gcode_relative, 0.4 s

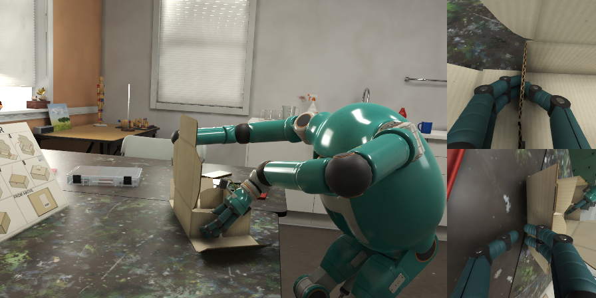R 553 -286 787, -1 73 -68, -1 68 73, 9, tips 0 -14 146, 12 12 146, -12 13 146. L 584 111 771, 74 -1 -67, -1 -100 1, 0, tips 0 8 145, 12 -6 145, -12 -7 147. Base. Camera 854 1056 1144, -30 -94 -15, -95 30 6

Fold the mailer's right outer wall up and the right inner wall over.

T1 G91 G1 X-3.2 Y31.7 Z2.1 A5.5 B0.0 C0.0 S32.9
T1 M100 (thumb) 0.0 -7.0 0.0
T1 M100 (index) 0.0 7.8 0.9
T1 M100 (middle) 0.0 12.4 -0.2
